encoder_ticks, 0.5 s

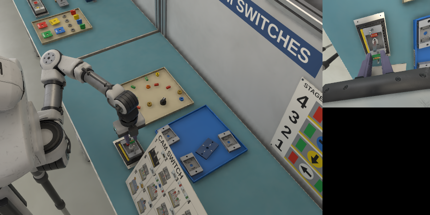R joints -81 103 72 140 -112 -92 19, 527 39 108, -1 0 -100, 99 16 -1, 21. Torso joints 639. Base. Camera 402 -658 1153, 22 60 -77, 94 -34 0
1127,3219,2869,3642,772,1006,2269,21,639,0,0,2048

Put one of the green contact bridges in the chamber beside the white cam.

1133,3194,2973,3675,872,1058,2248,17,638,0,0,2048
